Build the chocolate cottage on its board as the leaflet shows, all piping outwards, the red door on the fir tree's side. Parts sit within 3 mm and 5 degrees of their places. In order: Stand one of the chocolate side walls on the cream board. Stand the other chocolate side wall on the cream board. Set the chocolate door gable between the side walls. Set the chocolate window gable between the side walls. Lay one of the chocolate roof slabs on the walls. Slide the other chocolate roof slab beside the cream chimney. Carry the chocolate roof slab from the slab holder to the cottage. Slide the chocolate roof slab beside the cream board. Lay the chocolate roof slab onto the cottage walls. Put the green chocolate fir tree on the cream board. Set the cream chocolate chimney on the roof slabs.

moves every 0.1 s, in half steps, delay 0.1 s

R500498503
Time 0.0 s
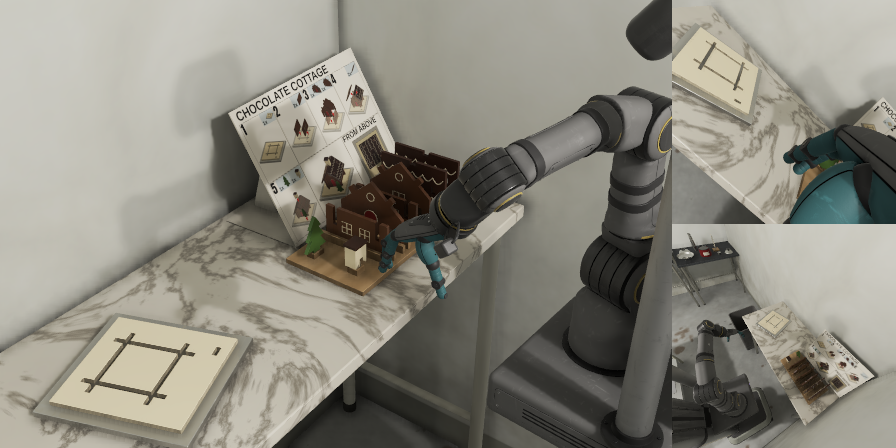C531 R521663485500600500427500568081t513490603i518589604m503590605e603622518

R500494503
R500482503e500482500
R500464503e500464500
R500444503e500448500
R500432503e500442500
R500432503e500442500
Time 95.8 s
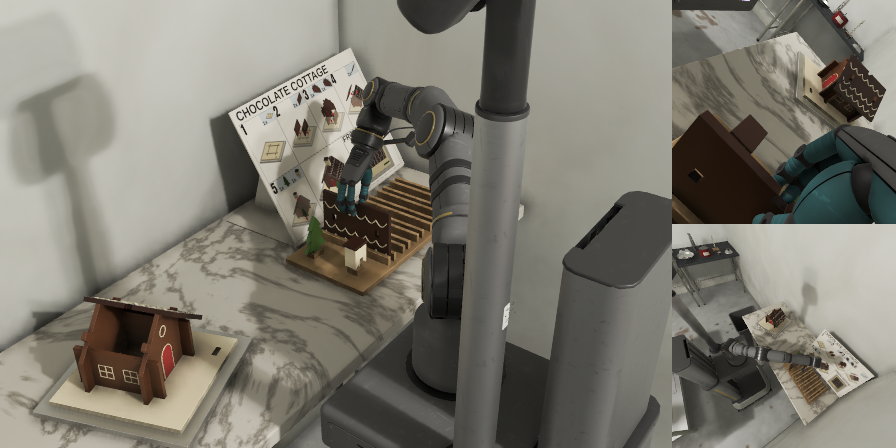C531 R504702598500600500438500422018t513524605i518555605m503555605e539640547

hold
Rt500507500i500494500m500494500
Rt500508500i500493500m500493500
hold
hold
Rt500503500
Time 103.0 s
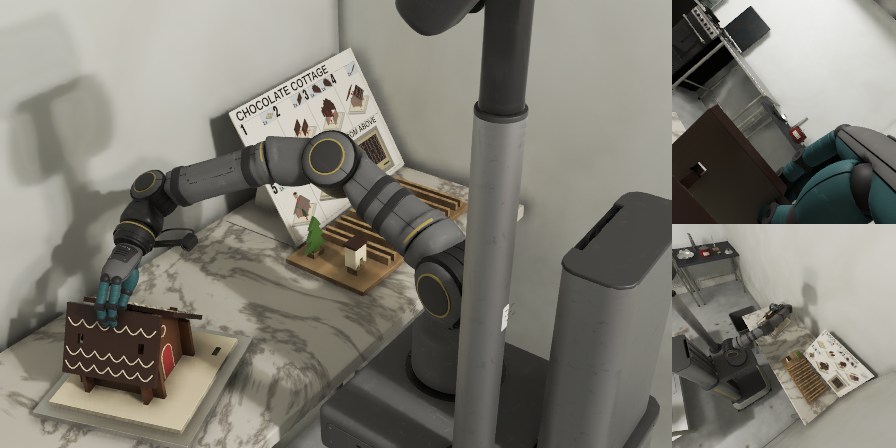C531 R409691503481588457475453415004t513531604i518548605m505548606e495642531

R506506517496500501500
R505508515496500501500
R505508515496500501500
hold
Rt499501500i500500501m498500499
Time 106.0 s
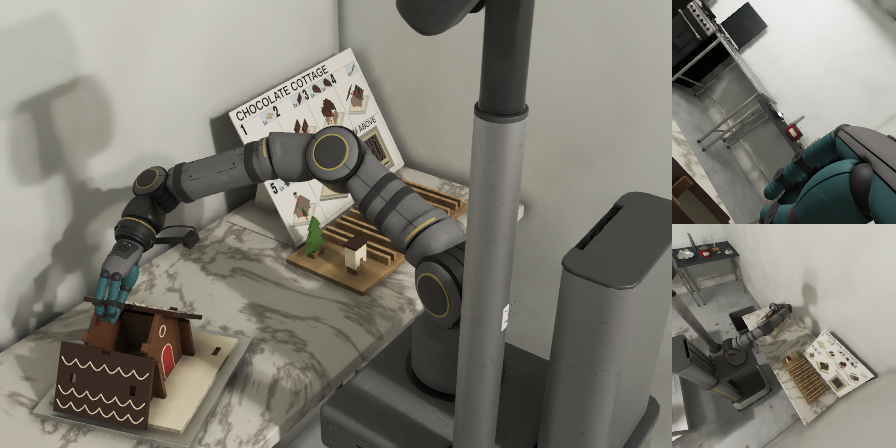C531 R409689503479588457474453416003t511532604i518548605m504547605e497641531

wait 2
R500506497506500497500t502493500i500505500m500506500
R498514490513498493500t502490500i500509500m500509500
R498530479522498485500t501491500
R498540470531496480500
R499540472531496480500
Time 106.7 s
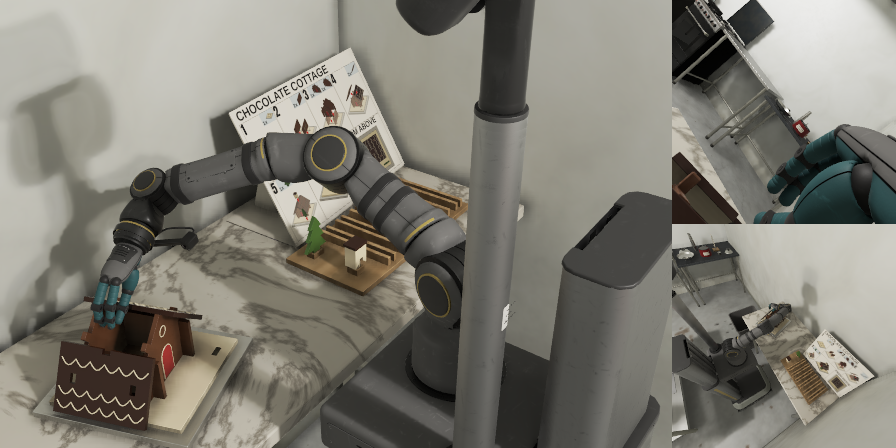C531 R409692502482591462473458413018t513524604i518555605m504555605e496640530

R501532476527498484500
R500518486517498491500
R501508493510500496500
hold
R501500501
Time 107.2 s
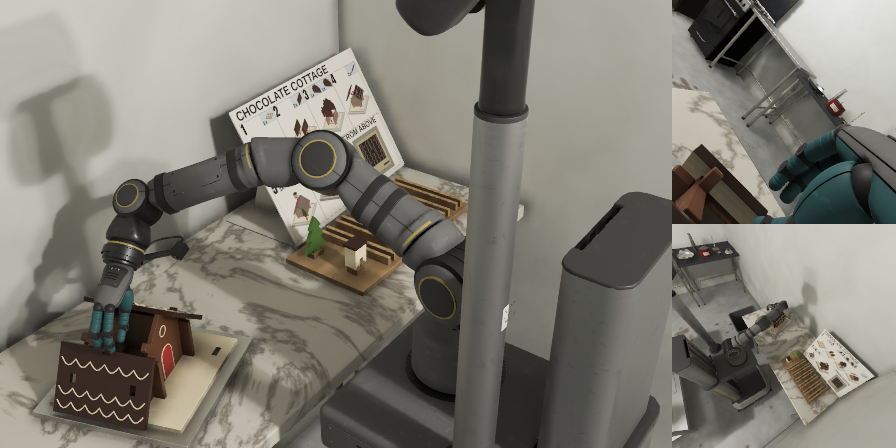C531 R409698498492597476471475407022t513522604i518557605m504556605e492638524

hold
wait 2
R500504497
R498512493
R498518487
R497520486
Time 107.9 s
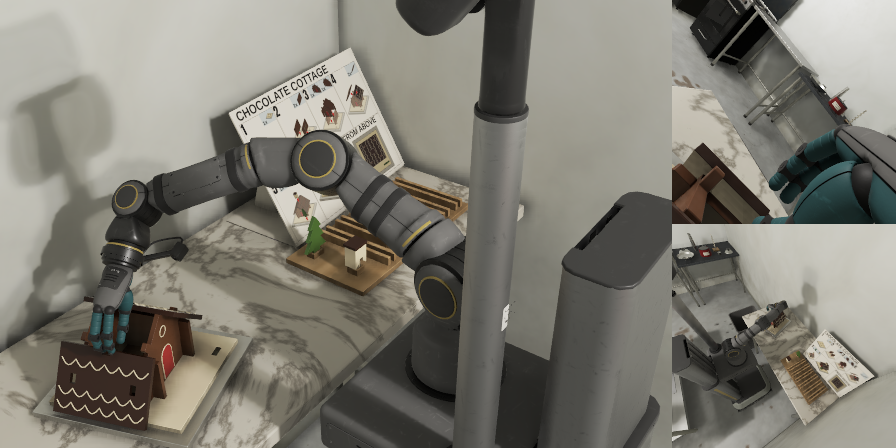C531 R409698497493597477471476407022t513522604i518557605m504556605e491638524

R498516487
R497512489
R498506490
R497502489
R497496486
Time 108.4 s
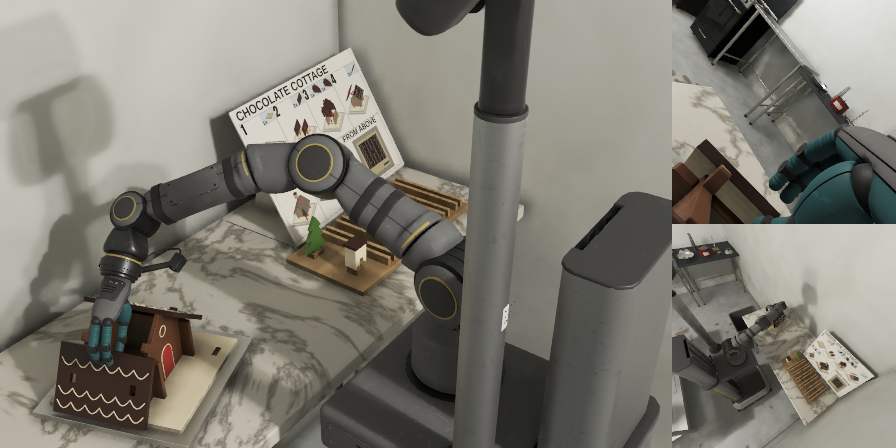C531 R408702495493597477471476407022t513522604i518557605m504556605e490639524

R495494482
R494490480501500499500
R492490476504500499500
R491490475507500498500
R492492473508500497500
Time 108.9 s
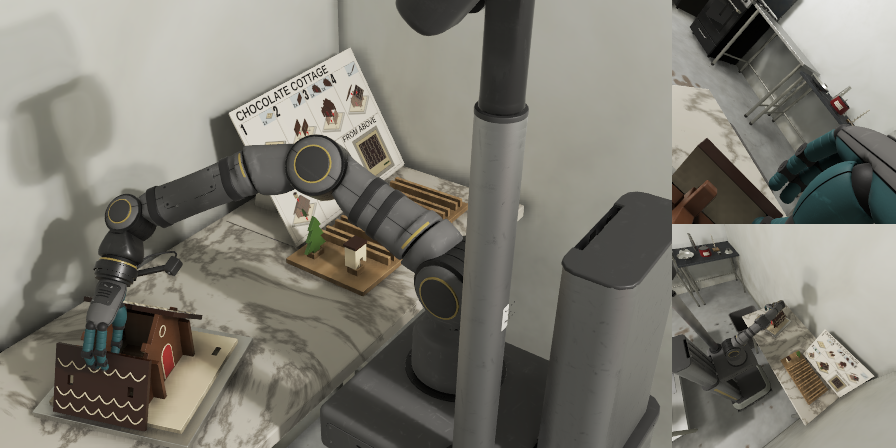C531 R407701491493597478471477407022t513522604i518557605m504556605e489639522

R490498476511500497500
R487504479511500497500
R484510485511500497500
R484512490511500497500
R486512495511500497500
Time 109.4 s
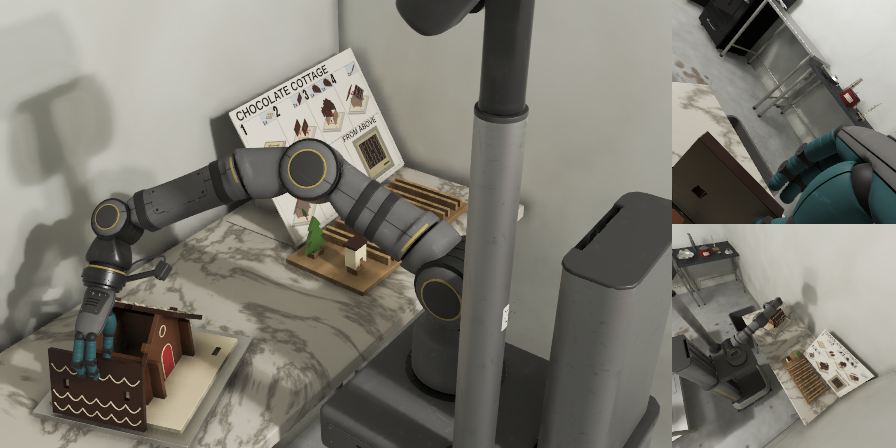C531 R404701487495599484471484406022t513522604i518557605m504556605e487638518

R486510497
hold
R496504501503500500500
R499500501
hold
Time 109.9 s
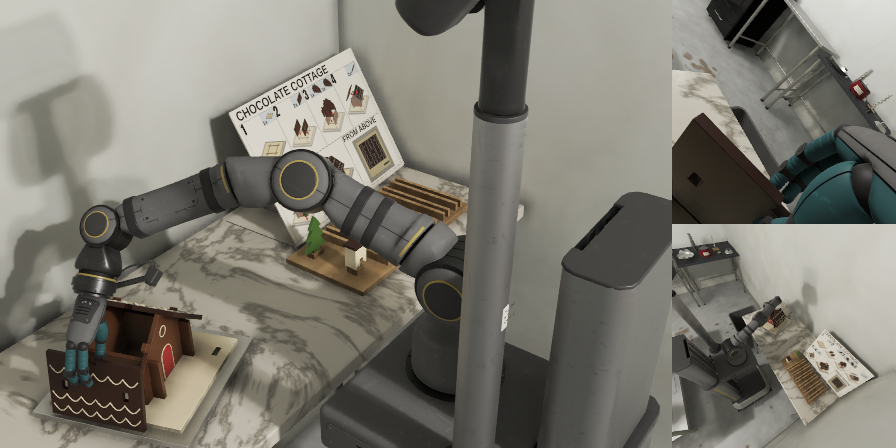C531 R402703486497599489470489405022t513522604i518557605m504556605e484640515

hold
hold
R501496501
R501494501
hold
hold
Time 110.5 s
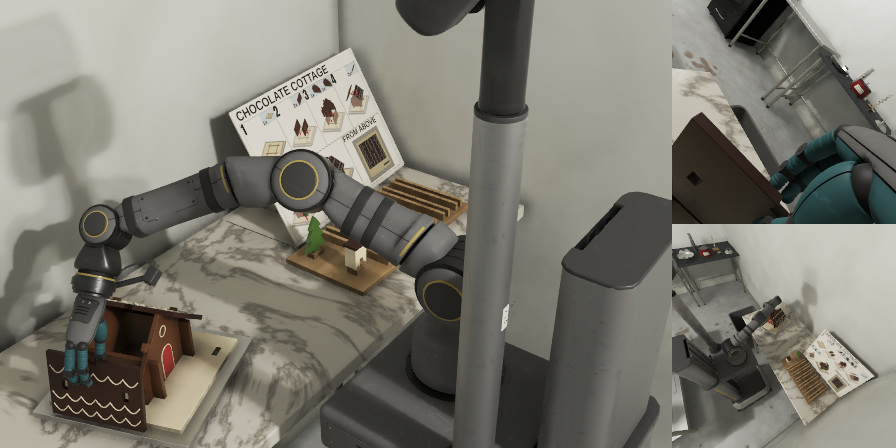C531 R402703486497599490470490405022t513522604i518557605m504556605e484640514

hold
hold
Rt501510500i500493500m500492500
hold
Ri500493500m500493500
Ri500496500
